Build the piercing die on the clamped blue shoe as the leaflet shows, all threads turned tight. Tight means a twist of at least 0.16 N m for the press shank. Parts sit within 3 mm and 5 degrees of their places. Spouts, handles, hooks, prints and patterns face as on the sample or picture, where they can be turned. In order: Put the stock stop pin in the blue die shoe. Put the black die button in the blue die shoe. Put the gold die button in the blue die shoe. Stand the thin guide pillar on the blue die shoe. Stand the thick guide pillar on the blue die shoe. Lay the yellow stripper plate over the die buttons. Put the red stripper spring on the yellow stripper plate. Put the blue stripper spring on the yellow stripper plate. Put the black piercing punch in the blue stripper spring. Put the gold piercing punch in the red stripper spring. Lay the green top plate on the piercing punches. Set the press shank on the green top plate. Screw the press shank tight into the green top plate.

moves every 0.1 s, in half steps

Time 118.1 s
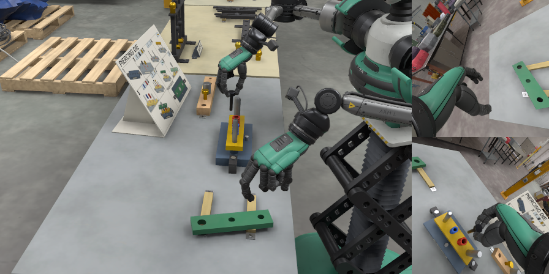C530 R520646567500600500405500470015t516531624i524562625m506560626r490542556l478541551e570604656 L532642437500600500594500533066t515494625i524413625m506413626r490460566l478461559e638599423

R518522451498492500500
R508524479
R503516496
hold
hold
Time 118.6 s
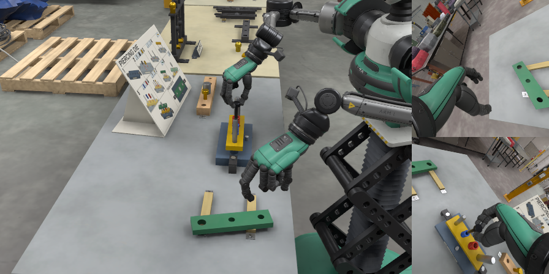C530 R523651560500600499406500467015t516531624i524562625m506560626r490542556l478541551e567607652 L532642437500600500594500533066t515494625i524413625m506413626r490460566l478461559e638599423

Rm500489494r500501500
hold
hold
R500510502
R500520500502500498500
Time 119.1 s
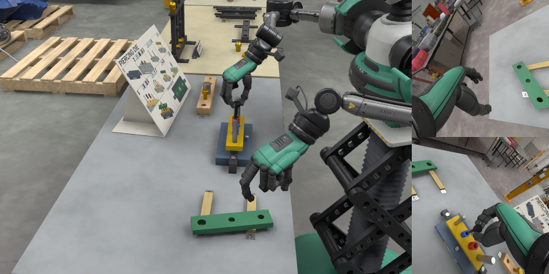C530 R523651560500600499406500467015t516531624i524562625m507560625r490543556l478541551e567607652 L532642437500600500594500533066t515494625i524413625m506413626r490460566l478461559e638599423

R500526500
R500530500
R502536500
R502540500
R500536500
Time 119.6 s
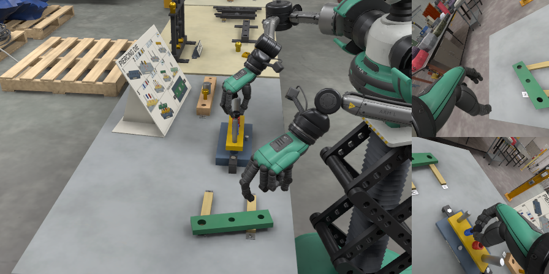C530 R523660560500600501406501467015t516531624i524562625m507560625r490543556l478541551e567610651 L532642437500600500594500533066t515494625i524413625m506413626r490460566l478461559e638599423

R500530500
R500516500
hold
hold
hold
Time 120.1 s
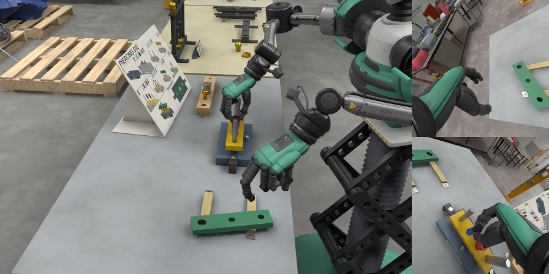C530 R523664560500600500406500467015t516530624i523561625m507559624r490543556l478541551e567612651 L532642437500600500594500533066t515494625i524413625m506413626r490460566l478461559e638599423

hold
R502498502
R502490502
R500490500
hold
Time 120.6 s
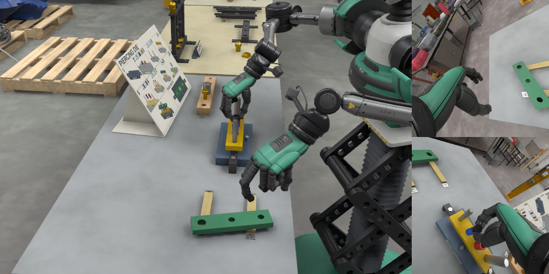C530 R523663560500600501406501467015t516530624i524561625m507559625r490543556l478541551e567611651 L532642437500600500594500533066t515494625i524413625m506413626r490460566l478461559e638599423

hold
hold
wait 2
R500500502496500499500
R498500502495500497500
R498506502495500497500
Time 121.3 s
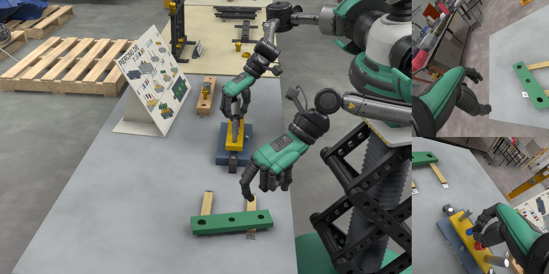C530 R523663560501600499406501467015t516530624i524561625m507559625r490543556l478541551e567611652 L532642437500600500594500533066t515494625i524413625m506413626r490460566l478461559e638599423

R500512500
R500510500t500519494i499493498m499490496
hold
hold
hold
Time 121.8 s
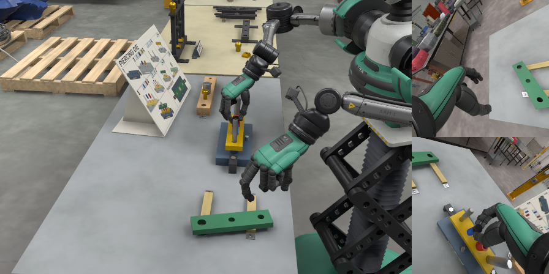C530 R522664560502600497406501467015t516531624i524562625m506560625r490543556l478541551e568612652 L532642437500600500594500533066t515494625i524413625m506413626r490460566l478461559e638599423

hold
R500506500
R500512500
R502512500
R502510500
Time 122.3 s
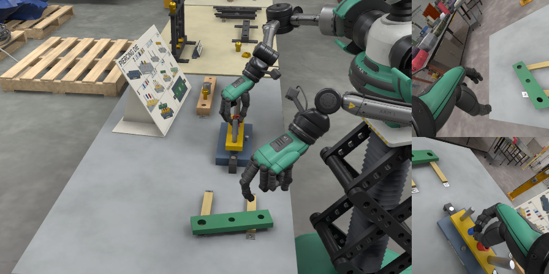C530 R522666560502600497406501467015t516531624i524562625m506560625r490543556l478541551e568613652 L532642437500600500594500533066t515494625i524413625m506413626r490460566l478461559e638599423

hold
hold
hold
R500498500t500509498i499496499m500495498
Rt501500500i500499500m500499500
Rt500499500i500501500m500501500
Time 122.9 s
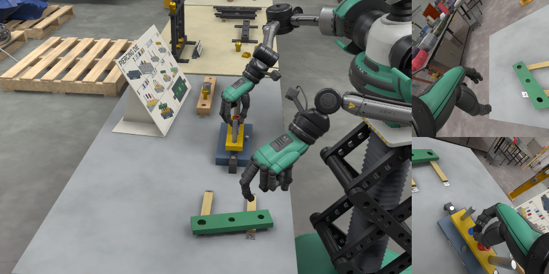C530 R523667560502600497406501467017t516530625i524562625m507560625r490543556l478541551e568613652 L532642437500600500594500533066t515494625i524413625m506413626r490460566l478461559e638599423

R500498500t500499500i500502500m500502500
Rt500499500i500503500m500502500
Rt500498500i500503500m500503500
Rt499493500i500507500m500509500r500498503l500499501
R500496500t499499500i500501500m500503500r500497504l501497503
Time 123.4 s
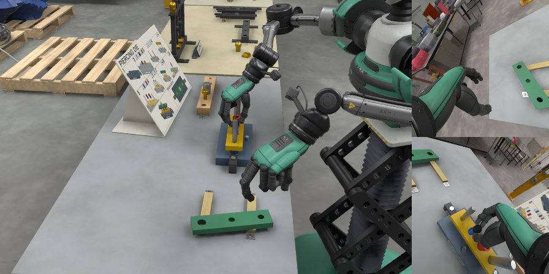C530 R523667560502600497406501467025t516526625i524567625m507565626r490542557l478541551e568613652 L532642437500600500594500533066t515494625i524413625m506413626r490460566l478461559e638599423

R500482500t500496500i500505500m500506500r500498506l501498505
R499464504t500494500i500507500m500507500r500499505
R482456527500506500500
R462460554500514500500r500500502l500500502
R450478575502516500500r500500502e528480532
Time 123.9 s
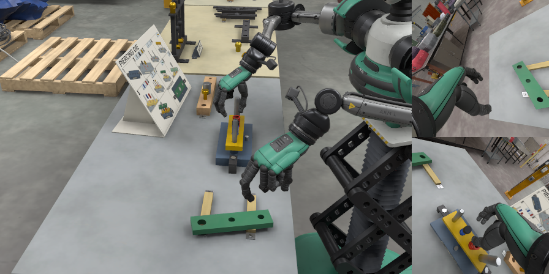C530 R519659566502600497404501471041t515519625i524575625m507575626r490540563l479539557e570610655 L532642436500600500594500533066t515494625i524413625m506413626r490460566l478461559e638599423

R443496586502516500500r500500502l500500502e532484533
R444506593502516500500r500500502
R450510594500516500500l501500502
R456510597500516502500
R461510600502516502500
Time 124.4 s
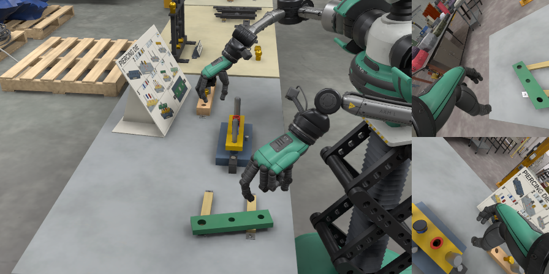C530 R505660590501600498401501486042t515518625i524575625m507575626r490540566l479539559e580608664 L532642437500600500594500533066t515494625i524413625m506413626r490460566l478461559e638598423

R470508604502516500500
R477508603502516500500
R484510607502516500500
R490510606502514500500
R496510607502514502500
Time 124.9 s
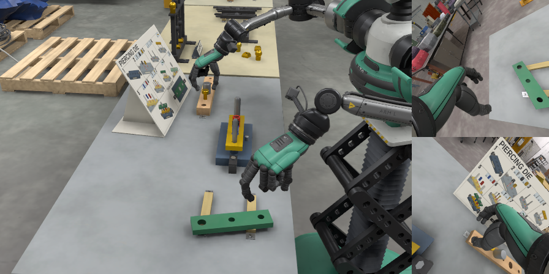C530 R500662619501600499400501500042t515518625i524575625m507575626r490540566l479539560e591606672 L532642437500600500594500533066t515494625i524413625m506413626r490460566l478461559e638598423

R501510606502516502500
R505518597502514500500
R505528583502512500500
R504532552500508500500
R502530521
